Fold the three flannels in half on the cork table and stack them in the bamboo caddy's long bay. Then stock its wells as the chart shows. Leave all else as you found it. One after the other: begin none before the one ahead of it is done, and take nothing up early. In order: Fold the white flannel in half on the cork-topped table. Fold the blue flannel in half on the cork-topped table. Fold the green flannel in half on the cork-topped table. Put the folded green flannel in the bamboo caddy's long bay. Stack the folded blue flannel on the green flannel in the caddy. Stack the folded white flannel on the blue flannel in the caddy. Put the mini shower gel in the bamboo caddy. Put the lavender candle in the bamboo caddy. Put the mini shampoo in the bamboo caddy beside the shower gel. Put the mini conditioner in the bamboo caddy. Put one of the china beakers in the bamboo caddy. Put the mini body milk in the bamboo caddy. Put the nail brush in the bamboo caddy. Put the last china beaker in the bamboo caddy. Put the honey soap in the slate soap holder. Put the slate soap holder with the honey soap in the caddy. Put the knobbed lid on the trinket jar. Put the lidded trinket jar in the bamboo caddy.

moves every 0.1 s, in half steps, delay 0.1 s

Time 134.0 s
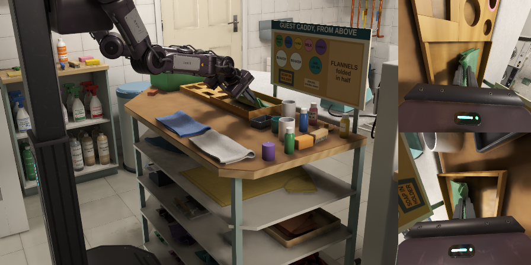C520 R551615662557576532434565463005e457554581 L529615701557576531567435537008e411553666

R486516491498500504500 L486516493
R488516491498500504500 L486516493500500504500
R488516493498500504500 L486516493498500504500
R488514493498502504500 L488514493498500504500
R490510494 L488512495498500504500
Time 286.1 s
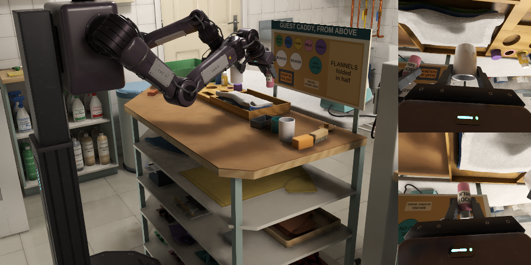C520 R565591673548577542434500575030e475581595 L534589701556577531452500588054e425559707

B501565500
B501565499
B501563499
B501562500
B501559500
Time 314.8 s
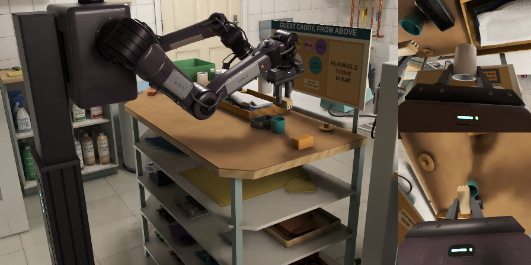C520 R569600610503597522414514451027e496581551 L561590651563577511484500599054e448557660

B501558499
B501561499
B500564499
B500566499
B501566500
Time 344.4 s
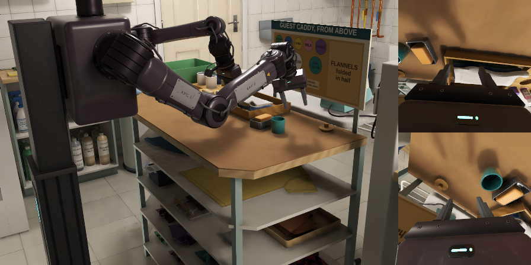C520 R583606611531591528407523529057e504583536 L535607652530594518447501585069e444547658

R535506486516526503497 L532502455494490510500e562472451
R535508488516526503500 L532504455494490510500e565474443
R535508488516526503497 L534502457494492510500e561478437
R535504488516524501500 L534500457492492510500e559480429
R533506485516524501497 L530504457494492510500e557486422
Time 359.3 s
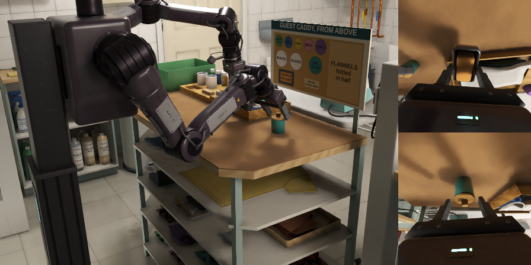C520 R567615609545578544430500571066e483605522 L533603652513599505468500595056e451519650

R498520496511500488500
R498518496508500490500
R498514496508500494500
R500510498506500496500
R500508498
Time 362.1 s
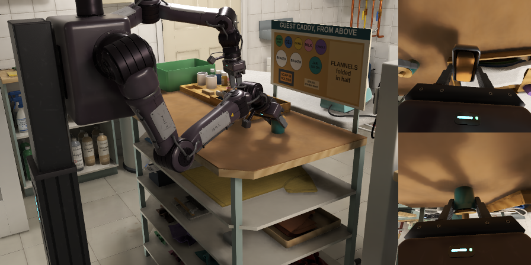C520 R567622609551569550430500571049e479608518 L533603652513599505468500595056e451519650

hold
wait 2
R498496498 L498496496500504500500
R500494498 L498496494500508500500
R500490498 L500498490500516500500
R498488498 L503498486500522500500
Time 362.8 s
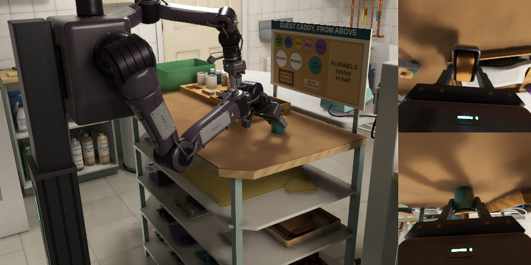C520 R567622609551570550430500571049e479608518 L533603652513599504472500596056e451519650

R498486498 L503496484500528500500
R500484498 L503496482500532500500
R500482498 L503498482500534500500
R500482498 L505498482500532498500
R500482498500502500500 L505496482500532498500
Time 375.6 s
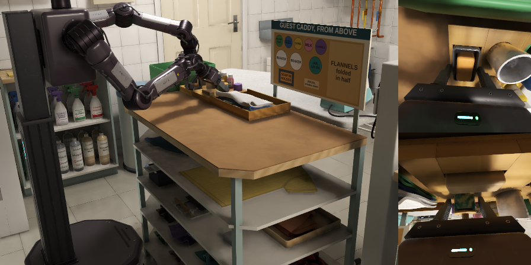C520 R523619732561569539446500584064e435601641 L488621755507599488587500549063e409530750

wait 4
R498496498 L496496498
R496494498 L496492498
R492488496 L496486498
R488484493 L496478498
R486480491 L496470498
R484476489 L496466498
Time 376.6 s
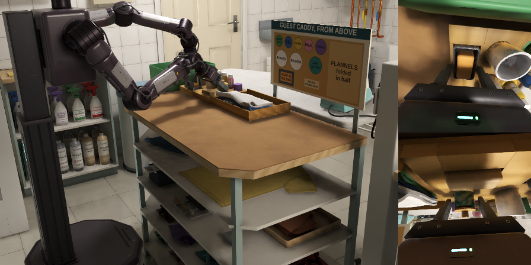C520 R521616731561569539446500584064e435601640 L488618755507599488587500549063e409528750

R483470487 L494460498
R481468485 L494456498
R479466483 L492454498
R477466481500500500505 L486456493500500500506
R475466479 L478462489
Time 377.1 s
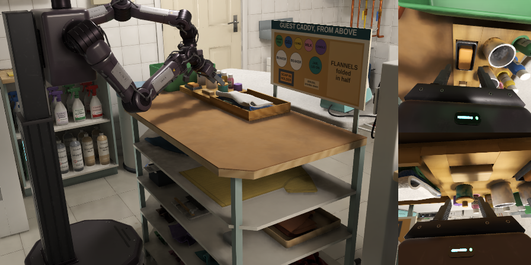C520 R516608728561569539446500584064e435602636 L487606755507599488587500549063e406521751

R473470475500500502510 L469468487500500500511
R471472471 L461472482
R471474469498502502506 L459474480500500500515
R471474469 L459476478
R471474471500500500505 L459478478500500500506
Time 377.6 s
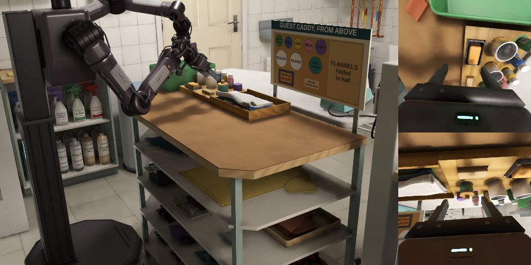C520 R509601720560570538446500584080e436604630 L478598751507599488587500549079e397514760

R471476469 L459478480
R473476469 L459480480e475482515
R475480471498500502500 L461484478
R477484471 L463488478500500502503
R477486471 L465490480
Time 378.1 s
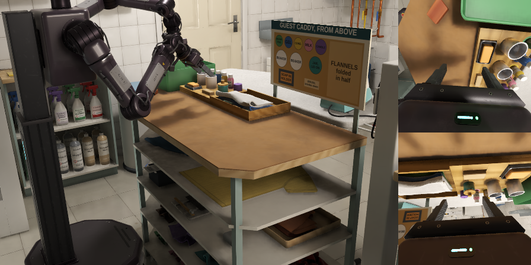C520 R503595713560571538446500584085e436605625 L469594746507599488587499549085e390510765

R479488471500500502504 L467490481
R479488471 L469492483
R477488471500500500505 L473494485
R481488475 L480494489
R485490479 L486496491
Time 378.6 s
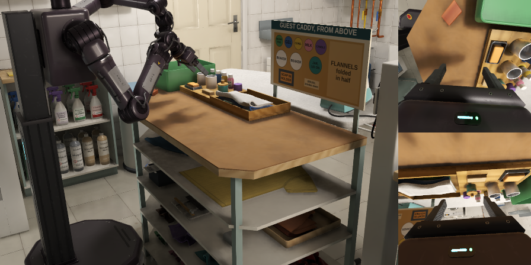C520 R496591705559571538446500584090e435606618 L460591741507599488587500549088e384509769

R489494483498500502500
R492496490
hold
R498498498
R498498498
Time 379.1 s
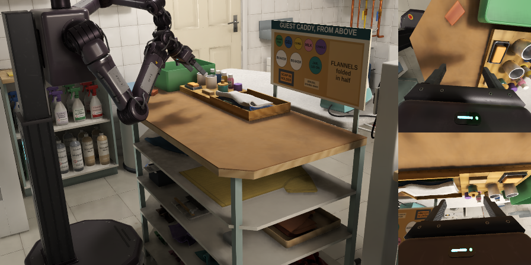C520 R494590702558572537446500584090e435606617 L459591740506599488587500549088e383509770

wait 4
L500498500
hold
hold
L498500498
hold
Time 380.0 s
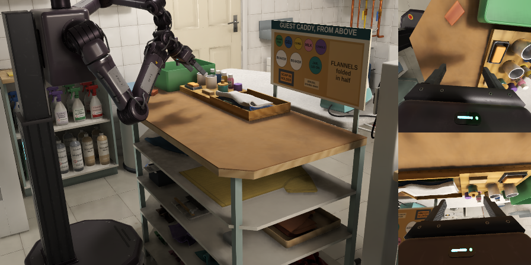C520 R495590702558572537446500584090e435606617 L459591740506599488587500549088e384509769

hold
hold
hold
hold
hold
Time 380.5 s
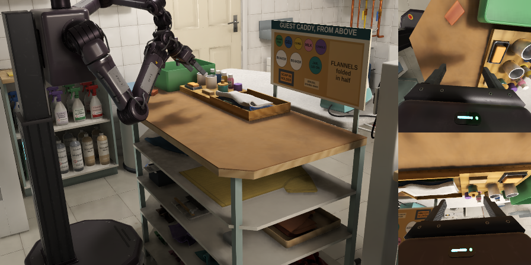C520 R495590702558572537446500584090e435606617 L459591740506599488587500549088e384509769

done
